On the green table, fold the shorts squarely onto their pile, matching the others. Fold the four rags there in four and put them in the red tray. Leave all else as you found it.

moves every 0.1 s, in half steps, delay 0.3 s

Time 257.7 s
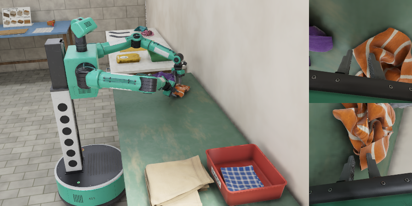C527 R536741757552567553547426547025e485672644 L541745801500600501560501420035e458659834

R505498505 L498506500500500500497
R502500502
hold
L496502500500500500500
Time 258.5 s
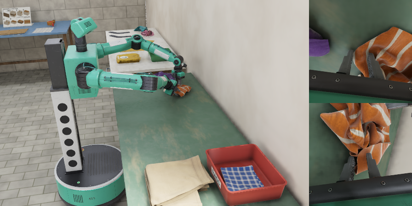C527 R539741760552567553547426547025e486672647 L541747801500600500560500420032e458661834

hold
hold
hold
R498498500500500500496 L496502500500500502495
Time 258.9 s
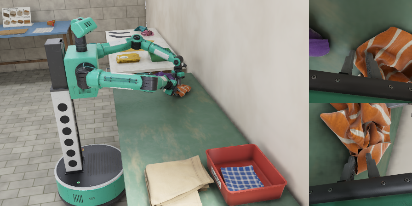C527 R539741760552567553547426547021e486672647 L541747801501600500560500420026e458661834

hold
hold
hold
R498498500500500498495 L496502502500500500494
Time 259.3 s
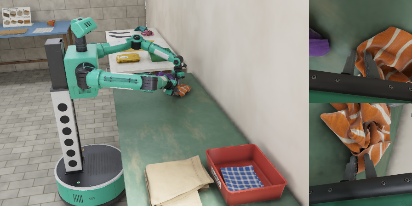C527 R539741760552567553547426547017e486672647 L541747801500600500560500420021e458661834

hold
R498498502500500500500
hold
R500498500500500500497 L498502502502500500495
R500500500
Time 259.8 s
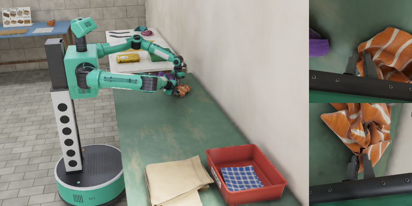C527 R539741760553567553547425547012e486672647 L541747801500600500560499420015e458661834

L496502500
hold
R498498500
R498498500500500500497 L496502500500500502497
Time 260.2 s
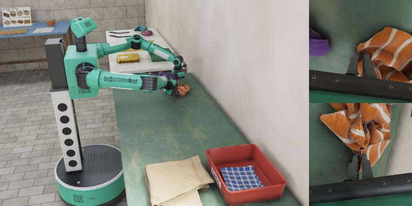C527 R539741760553567553547426547007e486672647 L541747801501600500560500420011e458661834

hold
R498498500500500500505
hold
R498498500500500500495
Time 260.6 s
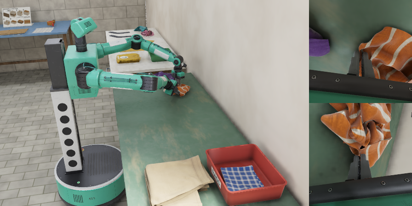C527 R539741760552567553547426547002e486672647 L541747801500600500560500420006e458661834

hold
hold
hold
hold
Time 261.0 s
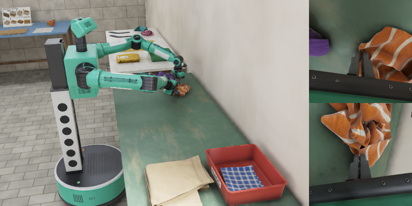C527 R539741760552567553547426547002e486672647 L541747801500600500560500420006e458661834

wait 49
R498490500 L498490500500504500500e503494490
R496478498 L498478500500508500500e501490494
R497462494 L496460498500512500495e498484498
R495454491 L496448498500516500500
R495452489502502502500e497466492 L498444496500524498500
R495458487505502507500e495470487 L496452496500530496500
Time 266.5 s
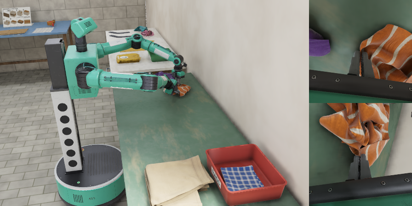C527 R539738760552567553547426547002e485670646 L541745801500600500557500418004e458658834

R497464488509502511500e494474483 L497456494499532494500
R498470486509504513500 L497462494499532494500
R498472484509504513500 L497464494501532492500
R498474484509504511500 L495468493501534492500
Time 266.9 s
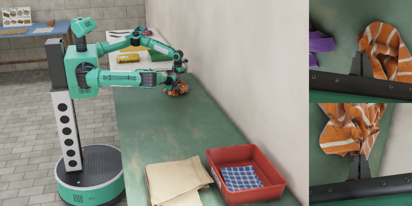C527 R538729757551567554550426545002e484663643 L541734800502600500541499409003e456652836

R498476482509504511500 L495470493501534492500
R498478482509504513500 L495472493501532494500
R498480480509502513500 L493476493499532494500e493490507
R498480480509502511500 L493476493499532494500
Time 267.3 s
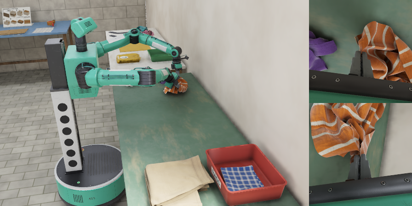C527 R538724754546568557558428539002e483660638 L540727799507600499518498402003e453649839

R498482480509504511500 L493476491501534492500
R498482480509504511500 L493476491501534492500
R498482480509504513500 L491480493501532492500
R498480480509504513500e494498485 L491478493499532494500
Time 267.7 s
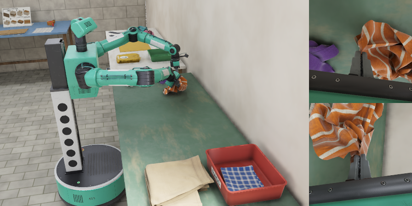C527 R538720750541568560565431534002e481658633 L539722797512599497495497400003e451646842

R500480480509504511500e494500485 L493476491499532494500
R500480480509504511500e492506481 L493476491499532492500
R498480480509502513500e492510481 L493478491499532492500
R498478480508502515500 L493476491499532492500
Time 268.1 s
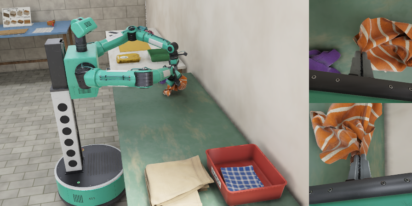C527 R538716746537568563572436527002e478658628 L538718796516599494471498404003e449645846

R498476482508502515500 L493474493497532490500
R498476482506502517500 L491472493495532489500
R498476482504500517500 L491474491495532489500e488502517
R500478480504500517500 L491476491495532489500e490504515
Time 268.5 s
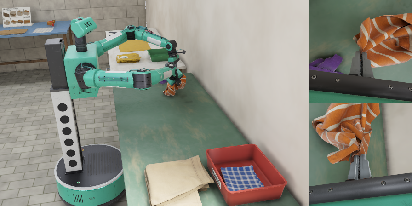C527 R539712742531567567578441522002e476659624 L537713794520597489450500413003e446645849

R501478478506502517500 L491476491495532489500e490506515
R500476480506502517500 L491476491493532489500
R498476480506502517500 L491474489493532489500
R498476480506500517500 L491476491495532489500
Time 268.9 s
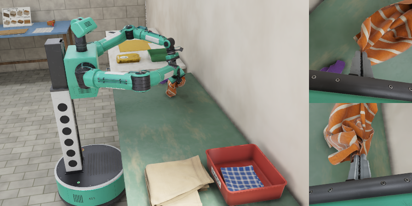C527 R539708737523568569585450520002e475661621 L536708792524595480431502427003e443645854

R500478480506500517500 L491476491495530489500
R500476480504502517500 L491478491495530489500
R500476480504502517500 L489478491495532489500
R498476480506500517500 L489476491495532489500e497508506
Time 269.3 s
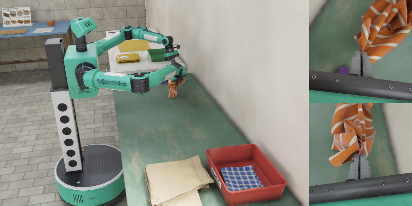C527 R539702732514567573591462517002e474663619 L534703790526592470415506447003e441647857

R499476478506500517500 L489476489495532489500
R501476478504502517500 L489478489493530489500
R500478480504502515500 L491482491495528491500
R500482486505500513500 L491484493495524491500
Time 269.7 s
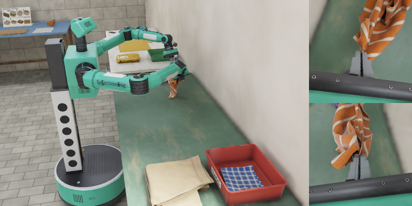C527 R539698729508566575594471516002e473663617 L533699788525589462407511465003e439649859

R499486488503500510500 L493486493497518494500
R499490492501500508500 L494490497498512496500
L496494498
hold
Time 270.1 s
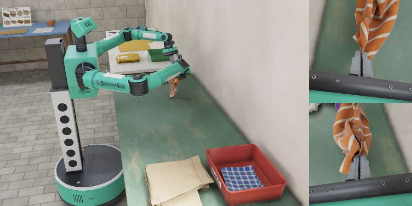C527 R540695725501564577597480514002e473664617 L531695786523586454403516482003e438652861

hold
hold
hold
hold
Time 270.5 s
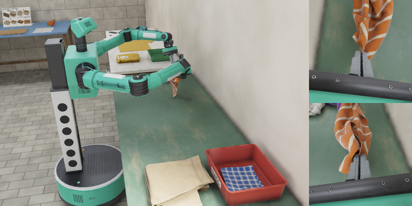C527 R540694724500564577597483514002e473664617 L531695786522585453403517486003e439652861

hold
hold
hold
hold
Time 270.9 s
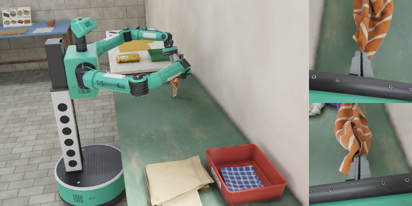C527 R540694724500564577597483514002e473664617 L531695786522585453403517486003e439652861

hold
hold
hold
R496490500502500500500 L496486500500502498500
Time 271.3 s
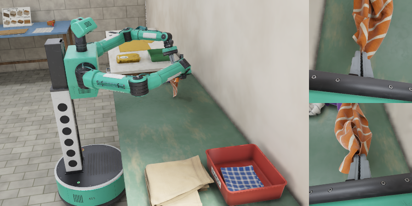C527 R540694724500564577597483514002e473664617 L531695786522585453403517486003e439652861

R496482500504500500500 L494472497498502496500
R496472500508500503500 L495452493497502492500e494484501
R496466504509498505500 L493438489497502488500e492476501
R493462507511498505500 L491420487496502485500e492474501
R493462511514498504500 L492412485496502485500e492474499
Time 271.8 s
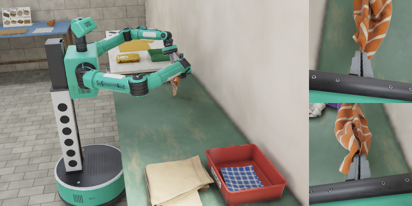C527 R540691724499561579598483514002e472664616 L531690785524584452403520486003e438650861

R493468511516498504500 L494406483494502483500e494476497
R492478515515498506500 L494406481494502483500e495474495
R490486521515498508500 L494408481494502483500e495470493
R489492527515498510510 L492406481496504485500
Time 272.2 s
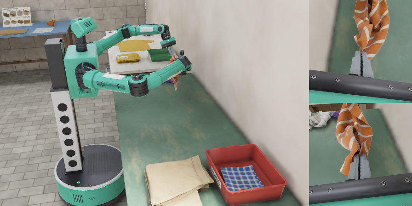C527 R539684726496554584598485514002e473665616 L530672782532580449406530487003e435644862

R489494527515498510504 L492408481496504485500
R491500523517498510515 L492406479494504485500
R494512513521498510500 L493402477493504487500e502470482
R496526502525498511535 L492404479495504487500e503462478
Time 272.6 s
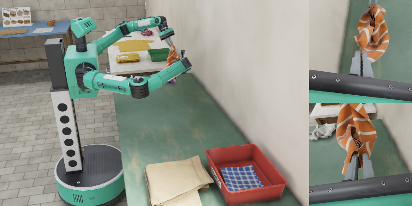C527 R537682731491543590598490514002e474669618 L529651777540573445409541487003e434638861

R498534486527500511500 L494432485497502492500e502476484
R499538472527500511512 L495466493
R503536454523500511500e482554484 L498486500498500498500
R505534440519500508505e480538480
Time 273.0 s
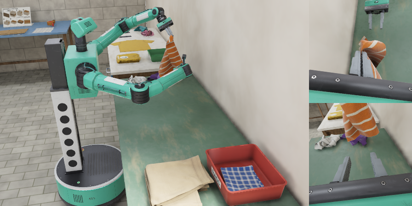C527 R537686731488527595599495514043e473679618 L528635774544569442412546488003e433632858

R502524444513498506500e482530484
R501518458510498503500e489526493 L496498500
R501506478
R499502494
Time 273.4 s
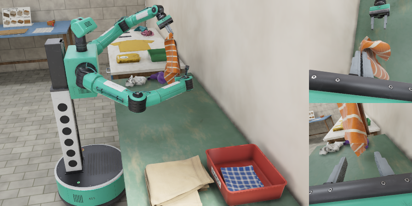C527 R538694720486513598599499514060e469688613 L528633774545568441413547488003e433631858

R498496502500500500500
L496498502
hold
hold
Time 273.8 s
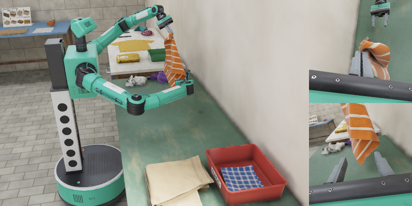C527 R538695717486510598599500514060e468690612 L528633774545568441412547488003e433631858

hold
L496498502
hold
hold
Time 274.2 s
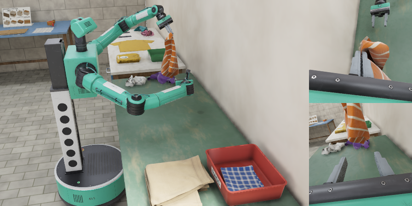C527 R538695717486510598599500514060e468690612 L528633774544568441412547488003e433631858

L498498502
hold
hold
hold
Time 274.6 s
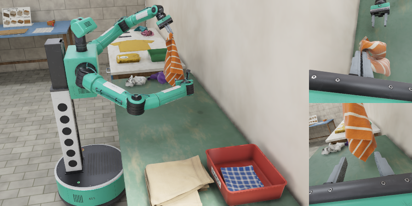C527 R538695717486510598599500514060e468690612 L527633774545568441413547488003e433631858

hold
hold
hold
hold
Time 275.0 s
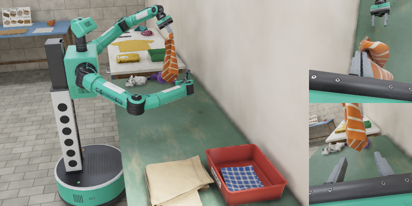C527 R538695717486510598599500514060e468690612 L528633774544568441412547488003e433631858

hold
hold
hold
hold
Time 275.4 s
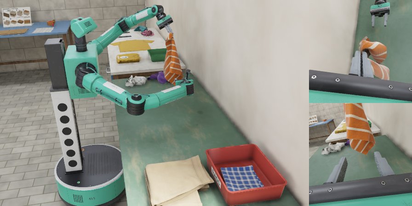C527 R538695717486510598599500514060e468690612 L528633774544568441412547488003e433631858

hold
hold
hold
hold
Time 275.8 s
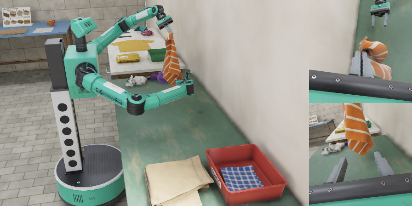C527 R538695717486510598599500514060e468690612 L528633774544568441412547488003e433631858

hold
hold
hold
hold
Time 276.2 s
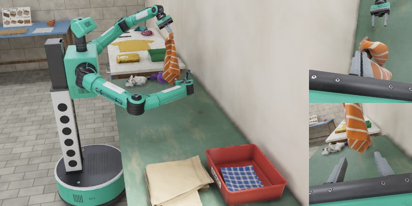C527 R538695717486510598599500514060e468690612 L528633774544568441412547488003e433631858

hold
hold
hold
hold
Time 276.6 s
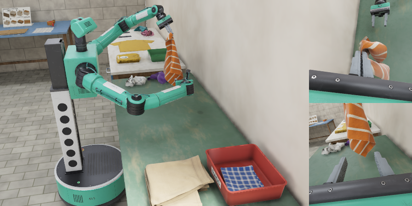C527 R538695717486510598599500514060e468690612 L528633774544568441412547488003e433631858

hold
hold
hold
hold
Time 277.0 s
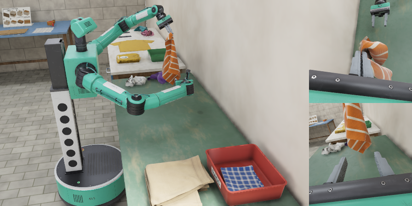C527 R538695717486510598599500514060e468690612 L528633774544568441412547488003e433631858

hold
hold
hold
hold
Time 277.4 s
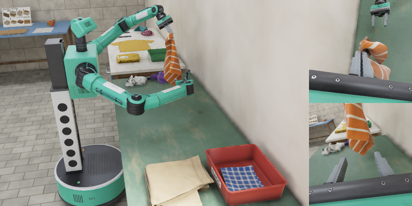C527 R538695717486510598599500514060e468690612 L528633774544568441412547488003e433631858

hold
hold
hold
hold
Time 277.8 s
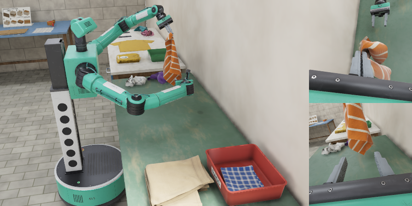C527 R538695717486510598599500514060e468690612 L528633774544568441412547488003e433631858

hold
hold
hold
hold
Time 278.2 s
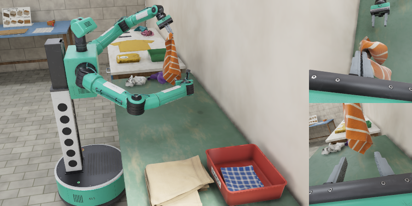C527 R538695717486510598599500514060e468690612 L528633774544568441412547488003e433631858

hold
hold
hold
hold
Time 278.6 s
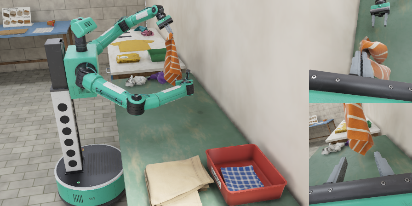C527 R538695717486510598599500514060e468690612 L528633774544568441412547488003e433631858

hold
hold
hold
hold
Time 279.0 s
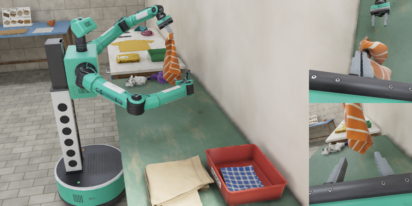C527 R538695717486510598599500514060e468690612 L528633774544568441412547488003e433631858

hold
hold
hold
hold
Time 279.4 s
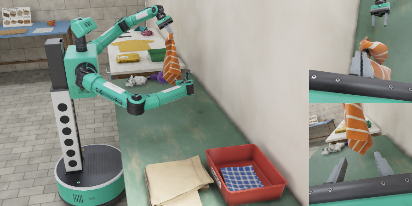C527 R538695717486510598599500514060e468690612 L528633774544568441412547488003e433631858

hold
hold
hold
hold
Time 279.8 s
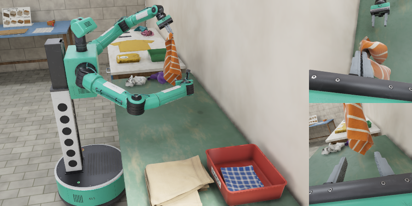C527 R538695717486510598599500514060e468690612 L528633774544568441412547488003e433631858

hold
hold
hold
hold
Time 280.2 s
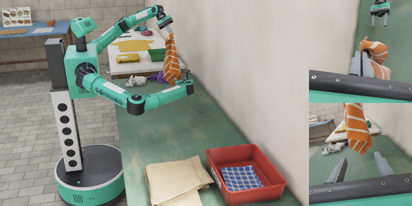C527 R538695717486510598599500514060e468690612 L528633774544568441412547488003e433631858

hold
hold
hold
hold
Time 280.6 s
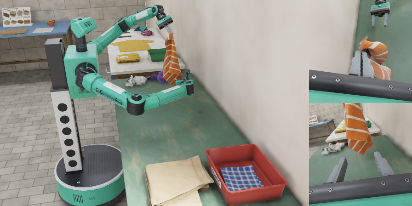C527 R538695717486510598599500514060e468690612 L528633774544568441412547488003e433631858

L496498502500496502500
R496498502 L496500502499492506500
L496500500499486512500
R496500500 L496500500496480516500
R496500500502500500500 L496498500496474518500
R496500502 L496498500497472522500
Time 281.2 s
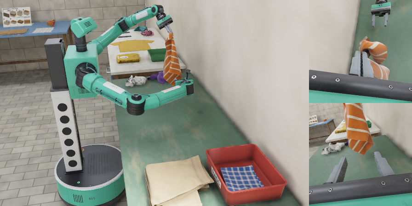C527 R538695717486511598599500514060e468690612 L527634774544570444411541481003e433630857

R496500502502500500500 L494500499497470524500
L496500502495470524500
R496500502502500500500 L496500502495470524500e503476478
R496500502 L496500502495468524500
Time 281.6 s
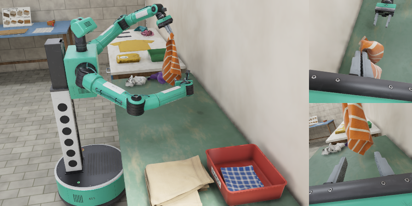C527 R538695717486509599599500514060e468690612 L527634774544575451411528464003e433626854

L494500499495468524500
R496500500502500500500 L494500499495470524500
L496500502495470524500
R496500502 L496500502497470524500
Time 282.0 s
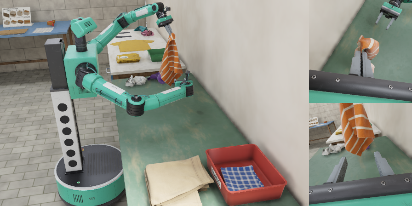C527 R538696717486508599599500514060e467691612 L527635774541581458418511444003e433621850

R496498502502500500500 L496500502497470522500
R496500502 L494498501498468520500e505480472
R496500502 L494500499500466518500
R496500502 L494500501500466518500
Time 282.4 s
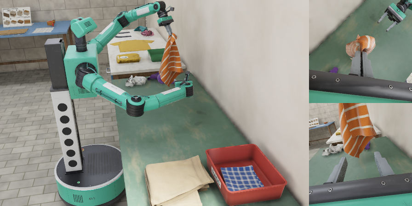C527 R537696717486507599599500514060e467692612 L526635774535586464432497427003e434617845

R496500502502500500500 L494500499500466516500
L496500502500464516500
R496500502502500500500 L496500502502464516500e508482465
R496500502 L494500501502466518500
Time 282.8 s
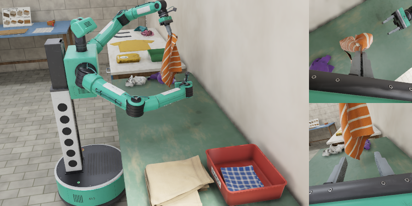C527 R537697717486506599599500514060e467692612 L526635773531591472452489413003e434613840

R496500502502500500500 L494498501502466516500
R496500502 L494500501502466516500
L496500502502466516500e512490463
R496500502502500500500 L496500502500464516500
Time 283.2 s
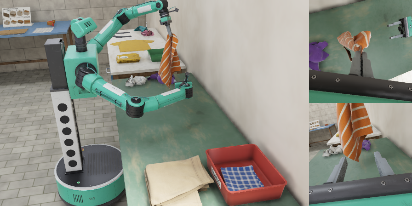C527 R537697718486505599599500514060e467693612 L525636773526595480478486404003e435610834

L496498502500464516500
R496500502 L496498502500464514500
R496498502 L496498502499464510500
R496500502502500500500 L496498502495464505500e502494486
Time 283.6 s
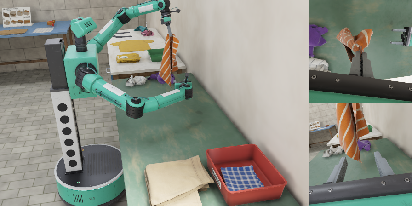C527 R536698718486503599599500514060e466694612 L525636773518597487505485401003e437608828

L496498504493462505500
R496500504 L496498504493462505500
R496500502502500498500 L498500502494462503500
R496500502 L498498502494462503500
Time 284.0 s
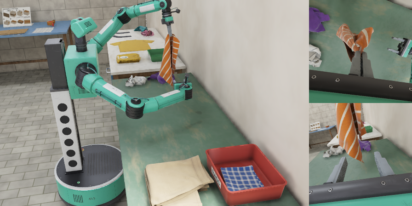C527 R536698718486502599599500514060e466695612 L525636773516598489532484406003e437606825

R496500502502500500500 L498498502494462503500e499494490
L496498502493462505500
R496500502 L496498502493462505500
R496498502502500500500 L498498504494462503500
